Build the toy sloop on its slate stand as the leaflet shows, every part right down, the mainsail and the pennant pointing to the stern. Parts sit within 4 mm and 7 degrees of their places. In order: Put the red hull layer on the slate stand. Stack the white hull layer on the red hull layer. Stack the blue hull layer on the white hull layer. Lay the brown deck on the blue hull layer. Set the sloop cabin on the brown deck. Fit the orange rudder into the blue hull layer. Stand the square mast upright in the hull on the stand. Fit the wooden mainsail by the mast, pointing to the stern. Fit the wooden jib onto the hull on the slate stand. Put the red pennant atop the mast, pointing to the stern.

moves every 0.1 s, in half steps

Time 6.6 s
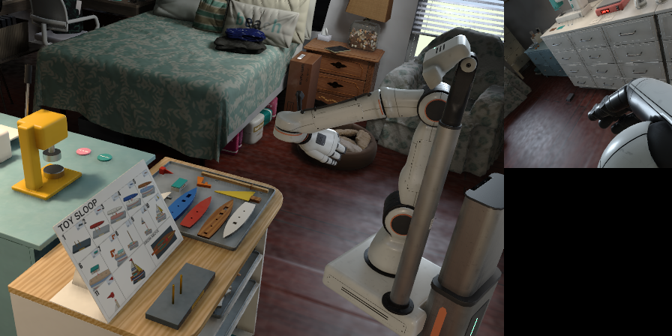C528 R570691660493553585598519496136t521485675i530648677m506649678r482650673l460647646e634620580

R502500500
R502504500
R502516500e500516500
R502530500e500534500
R502544500e500542500
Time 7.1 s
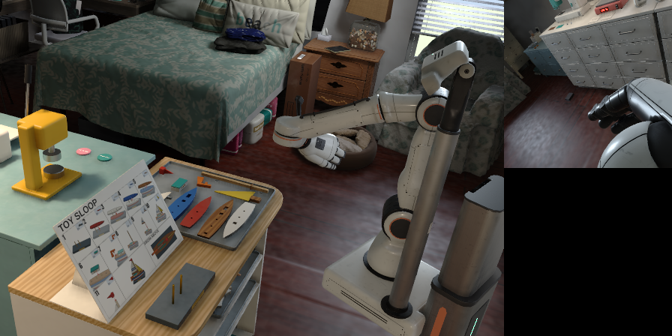C528 R570697660493553585598519496136t521484675i530648677m506649678r482650673l460647646e634623580

R500550500e496542501
R500548500e496542501
R502540500e500542500
R502538500e502542500
R502540502e500542500
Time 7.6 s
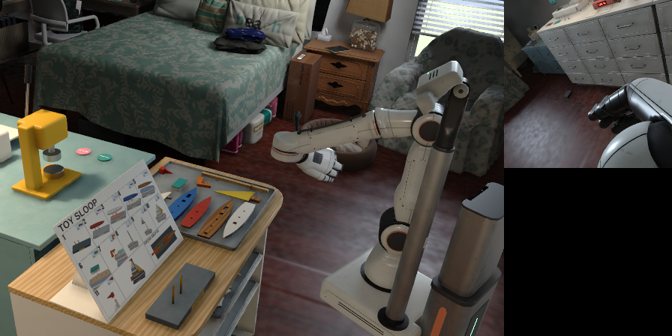C528 R570709660493553585598519496136t521484675i530648677m506649678r482650673l460647646e633635580

R502540502e500542500
R502538500e502542500
R502528500e506542499
R502514500e504526499
hold
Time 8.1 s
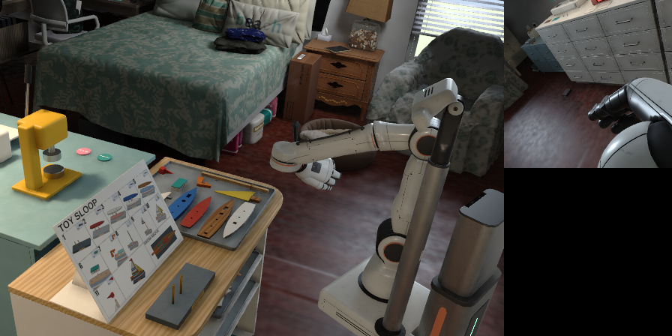C528 R570716660493553585598519496136t521484675i530648677m506649678r482650673l460647646e634645580

hold
hold
hold
hold
B506496500
B517489500
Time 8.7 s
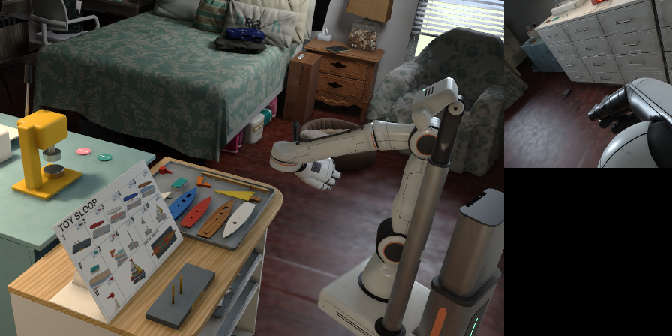C528 R570716661493553585598519496136t521484675i530648677m506649678r482650673l460647646e634645581

B530481500
B540474500
B545472501
R500500502 B543473501
B536477500
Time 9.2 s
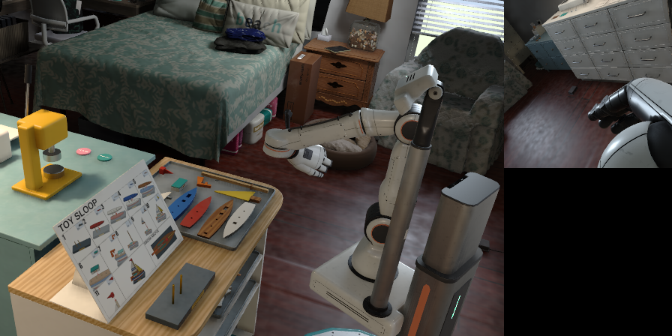C528 R565716683493553585598519496136t521485675i530648677m506649678r482650673l460647646e628645604

B525484500
B511493500
hold
hold
hold
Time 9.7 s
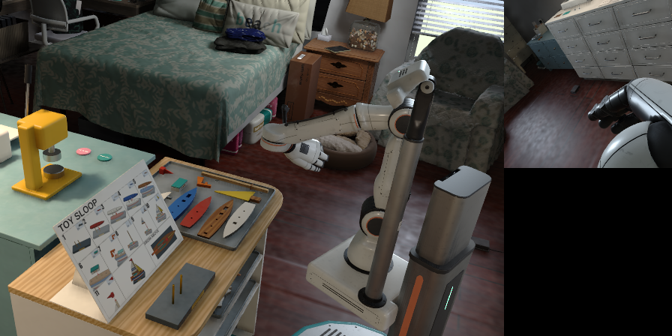C528 R563716692493553585598519496136t521484675i530648677m506649678r482650673l460647646e627645612

hold
hold
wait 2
Rr500499500
Ri502500500m501500500r500474501l501492504
Ri503500500m502500500r501432485l504456509
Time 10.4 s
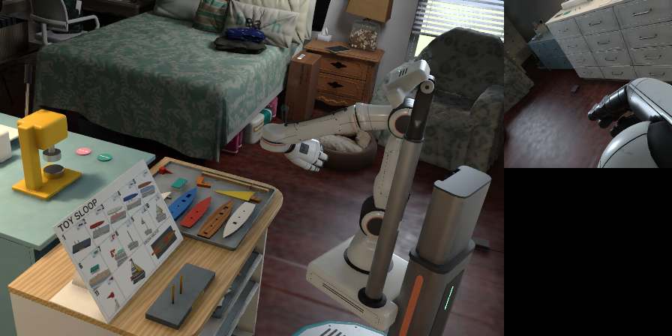C528 R562716692493553585598519496136t521485675i530648677m506649678r482643673l460645647e627645612

Ri503500500m503500500r503413443l509416484
Rr503441428l509421443
Rr503479441l506460435
Rr501498480l501495461
Rr500500497l500502486
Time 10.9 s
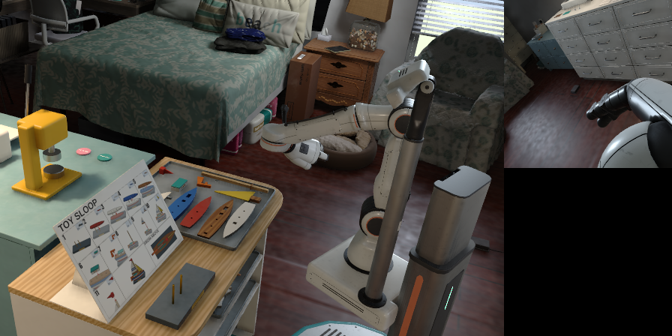C528 R562716692493553585598519496136t521484675i533648677m509649678r486557597l469555591e627645612

Rt500502501i500495501m500498500r500500497l501500494
R494494499501494496500t500507501i500489501m500492500
R482488497499488494500t500513502i500486501m500488500
R470484496498480489500t500514501i501489500m500488500
R462480497499472485500i501489500m500488500
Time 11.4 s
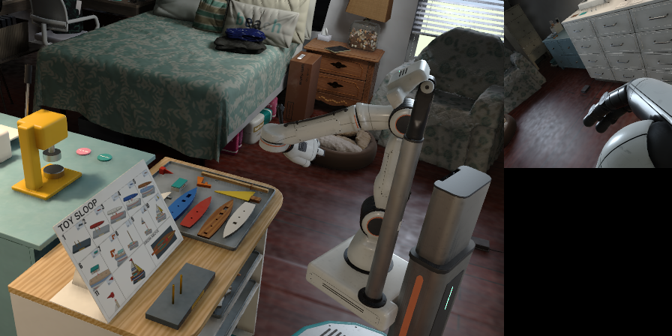C528 R557714692487554583599512508113t522500679i534632678m509636678r486557594l470555585e627645612

R458478494499468484500t500503498i500490500m500488500
R458478494502468482500t500503498i500489500m500488500
R456480493502468482500t500508500i500489500m500488500
R458482494499468484500t500512500i500489500m500488500
R458482494499468484500t500512500i500489500m500488500
